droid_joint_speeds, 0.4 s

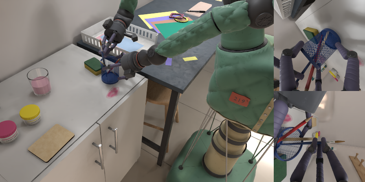R joints 86 28 26 91 75 77 -105, 293 -580 157, 93 25 -25, 8 54 84, 14. L joints -64 69 61 22 121 11 -49, 263 -561 64, 8 -81 -58, -6 58 -81, 92. Torso joints 245. Camera 872 -52 656, -63 -39 -67, -56 83 5

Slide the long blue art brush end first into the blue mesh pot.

[0.00, 0.00, 0.00, 0.00, 0.00, 0.00, 0.00, 0.61, 0.00, 0.00, 0.00, 0.00, 0.00, 0.00, 0.00, 0.15, 0.000]
